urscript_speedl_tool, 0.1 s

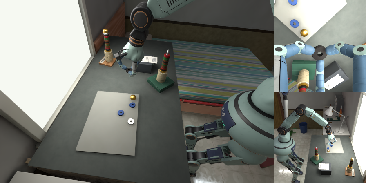R -20 394 493, -19 98 5, -27 -10 96, 26, tips 0 -22 132, 18 10 132, -18 10 132. Base. Camera 573, 4 74 67, 100 -5 0

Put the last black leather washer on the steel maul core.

speedl(in_tool([-0.188, 0.058, -0.129, 0.00, -0.06, 0.13]), a=5)
rq_move(236)
set_thumb([0.000, 0.000, 0.000])
set_index([0.000, 0.000, 0.000])
set_middle([0.000, 0.000, 0.000])
set_base([0.000, 0.000, 0.00])
